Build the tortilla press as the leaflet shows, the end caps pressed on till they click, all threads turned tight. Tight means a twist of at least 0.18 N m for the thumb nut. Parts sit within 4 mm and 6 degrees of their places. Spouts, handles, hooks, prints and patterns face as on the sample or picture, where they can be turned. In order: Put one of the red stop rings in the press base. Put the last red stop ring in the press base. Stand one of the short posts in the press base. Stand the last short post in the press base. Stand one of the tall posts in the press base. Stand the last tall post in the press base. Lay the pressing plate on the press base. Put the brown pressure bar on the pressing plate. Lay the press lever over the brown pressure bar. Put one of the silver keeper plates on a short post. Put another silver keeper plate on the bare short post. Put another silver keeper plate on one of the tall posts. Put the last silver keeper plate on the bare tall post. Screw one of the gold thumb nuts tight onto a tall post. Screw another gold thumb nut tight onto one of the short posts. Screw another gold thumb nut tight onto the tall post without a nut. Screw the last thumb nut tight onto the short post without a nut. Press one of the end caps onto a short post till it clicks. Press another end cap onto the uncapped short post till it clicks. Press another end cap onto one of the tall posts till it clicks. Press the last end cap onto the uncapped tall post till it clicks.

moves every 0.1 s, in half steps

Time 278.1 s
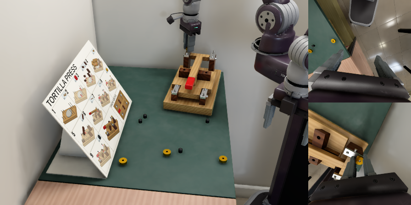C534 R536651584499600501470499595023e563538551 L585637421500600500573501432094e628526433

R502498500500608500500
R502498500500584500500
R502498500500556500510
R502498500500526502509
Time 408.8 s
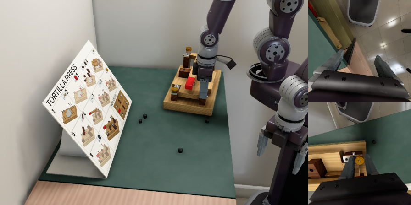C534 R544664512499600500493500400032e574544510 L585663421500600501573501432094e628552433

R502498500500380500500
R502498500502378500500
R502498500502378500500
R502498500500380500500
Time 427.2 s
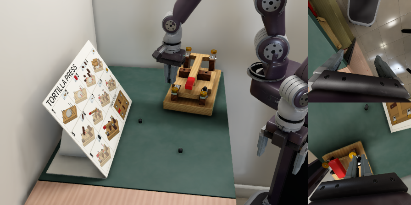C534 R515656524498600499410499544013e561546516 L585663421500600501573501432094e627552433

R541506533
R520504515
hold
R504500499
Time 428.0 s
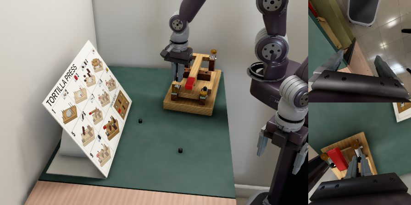C534 R521658529499600500410499544013e562546518 L585663421500600501573501432094e628551433

R502520500
R502518500
R504516499
R504514497
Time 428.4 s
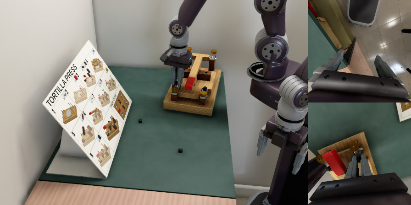C534 R521662529499600500410499544013e560548519 L585663421500600501573501432094e628551433

hold
hold
hold
R502506500
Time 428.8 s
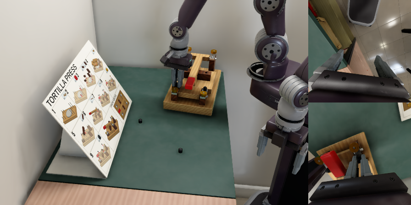C534 R521663529499600500410499544013e559548519 L585663421500600500573501432094e628551433

R502512500
R504516499
R504522497
R504530497
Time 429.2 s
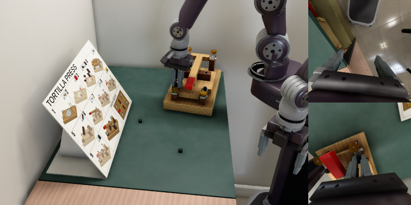C534 R521663529498600500410498544013e558549519 L585663421499600501573501432094e627551433

R504536497
hold
R504536497
hold
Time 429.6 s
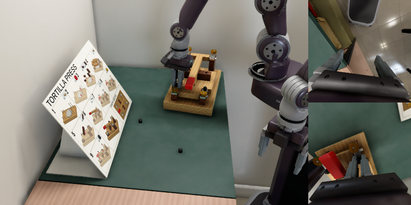C534 R521664529498600500410498544013e558549519 L586663421499600501573501432094e627552433

hold
hold
R504524499
R504514499
R504506499
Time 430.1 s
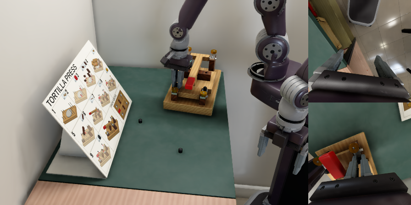C534 R521664529499600500410499544013e558549519 L585663421500600501573501432094e627552433

R504498497
R504496497
hold
hold
R504496499500498500510
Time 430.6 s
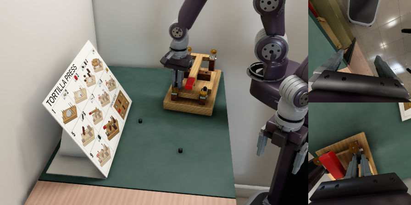C534 R521664529499600500410499544013e558549519 L585663421500600500573501432094e628551433

R504496499500498500507
hold
hold
R502498500
hold
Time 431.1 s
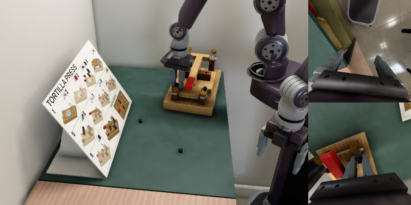C534 R521664529499600500410499543020e559549519 L585663421500600501573501432094e628551433

hold
hold
R502484500
R500468498
R488452487
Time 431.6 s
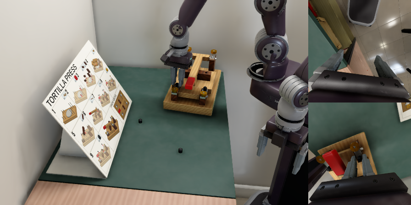C534 R521661528499600500410499543020e561547518 L585663421500600501573501432094e628551433

R476450475500502500507
R454476456
R437510440
R426534429498502500500
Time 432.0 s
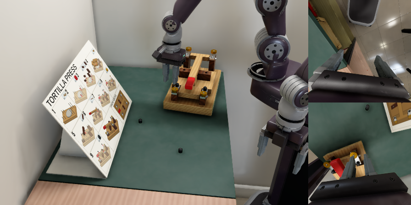C534 R512656520499600500410499544027e558547514 L585663421500600500573501432094e628551433

R424542428
R428548429
R430548431500502502500
R432546432
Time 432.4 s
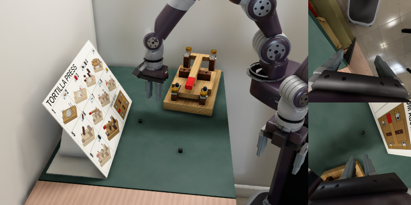C534 R498664508500600500411500545027e544558507 L585663421500600500573501432094e628551433

R437544438498502502500
R454534456
R470522472
R486508486
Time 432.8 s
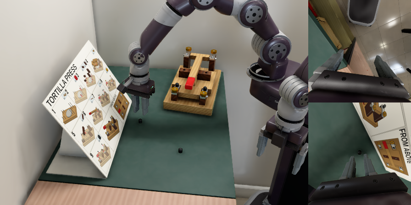C534 R485672496500600500411500546027e536567501 L584663421500600501573501432094e628551433

hold
hold
hold
R504508501
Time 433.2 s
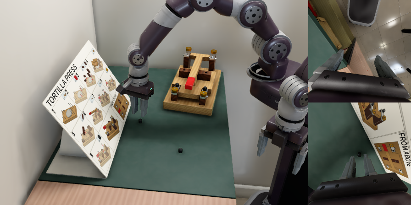C534 R485673495499600499411499546027e535568501 L585663421500600501573501432094e628551433

R504518501502500500500
R504530501
R504536499
R504532499
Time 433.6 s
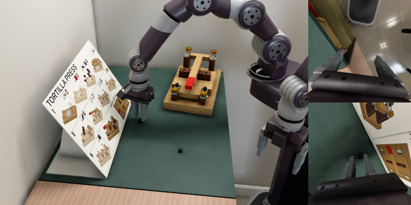C534 R485679495500600500411499546027e533571501 L585663421500600501573501432094e628551433

R502524500
hold
R504502501
hold
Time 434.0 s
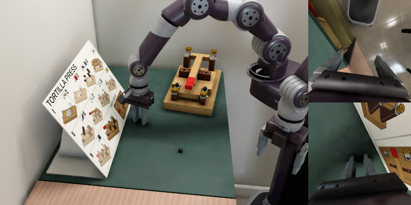C534 R485682495499600500411499546027e532573501 L585663421500600501573501432094e628551433

R502498500500500500473
hold
R502498500
hold
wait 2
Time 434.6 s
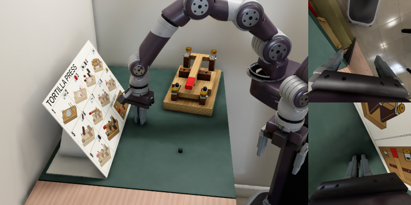C534 R485682495499600500411499546012e532574501 L585663421500600501573501432094e628551433

R504484501
R507468505
R515446522
R528436543
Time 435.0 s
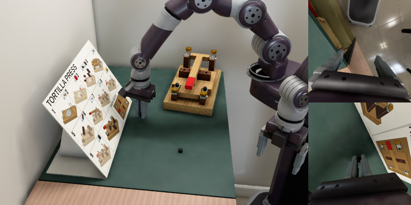C534 R486676497499600500411499546012e535569502 L585663421500600501573501432094e628551433

R541436565
R551444580
R556450585
R554450586
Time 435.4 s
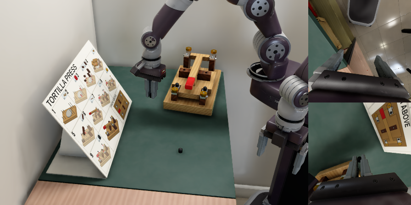C534 R495665512499600500411499546012e544558510 L585663421500600501573501432094e628551433

R556450585502498498500
R556450587
R556450587
R554450588
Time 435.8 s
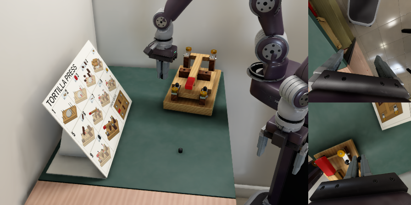C534 R507655530499600500411499545012e555549518 L585663421500600501573501432094e628551433

R554450588502498500500
R556450587
R556450587
R554452586502500500500
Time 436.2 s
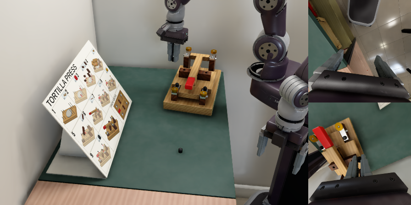C534 R519644550499600500410499544012e566544524 L585663421500600501573501432094e628551433

R554462588
R552478586504498499500
R552502584
R549518578502500498500
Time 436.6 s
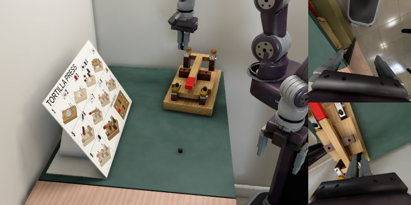C534 R530641567498600501410498544012e572543529 L585663421500600501573501432094e628551433

R538522559500500498500
R525516539
R515506518
R507500505
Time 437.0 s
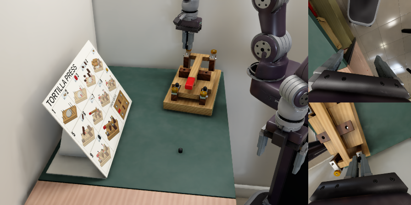C534 R534644574499600501410499543012e572545535 L585663421500600500573501432094e628551433

hold
hold
hold
hold
R500506500500500498500
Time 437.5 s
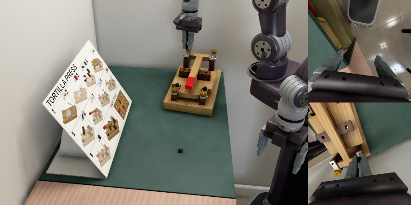C534 R534644574499600501410499543012e572545535 L585663421500600500573501432094e628551433

R500514498
R500520498
R502520500
R502518500
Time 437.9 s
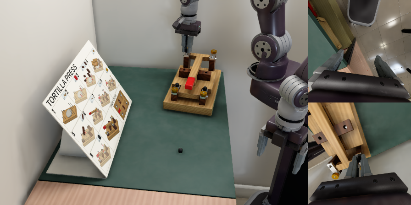C534 R534649575500600501410500543012e570546536 L585663421500600500573501432094e628551433

R504514497
R502506498
R502500500
hold
hold
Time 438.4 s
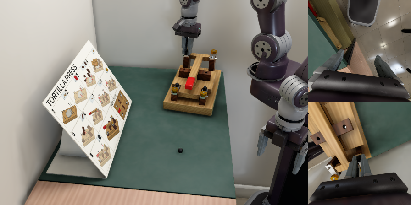C534 R534650574500600501410500543012e570547537 L585663421500600500573501432094e628551433

R502506498
R502514498
R502518498
R502526498
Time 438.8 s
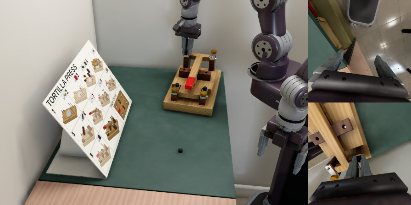C534 R534651574500600502410499543012e569547537 L585663421500600501573501432094e627551433

R502532498
R502538498
R502540498
hold
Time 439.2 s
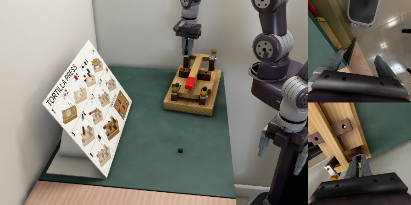C534 R534651575499600502410498543013e569548538 L586663421499600501573501432094e627551433

hold
hold
hold
R502526498
R502516498
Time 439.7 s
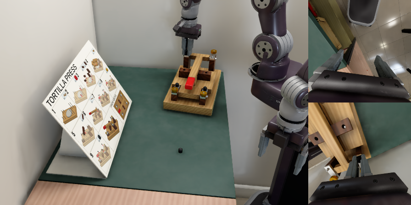C534 R534651575499600502410498543012e569548538 L585663421499600501573501432094e627552433

R502506498
R502498498
R502496498
hold
hold
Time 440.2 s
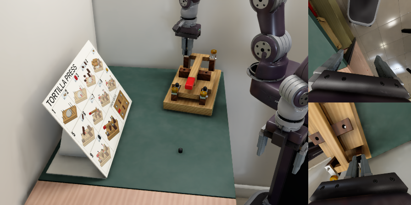C534 R534651575500600501410500543012e569547537 L585663422500600500573500432094e628552433

R502496498500500500510
R502496498500500500507
hold
hold
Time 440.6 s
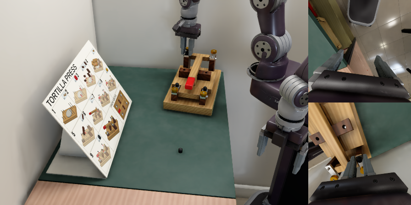C534 R534651574500600501410500543022e569547537 L585663421500600501573501432094e628551433

hold
hold
hold
hold
R502484498
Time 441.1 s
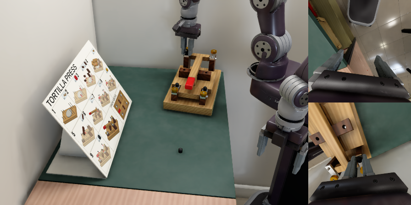C534 R534651574500600501410500543019e569547537 L585663421500600500573501432094e628551433

R501468494
R499454476500498502500
R495450450500496502500
R493470420500494500500
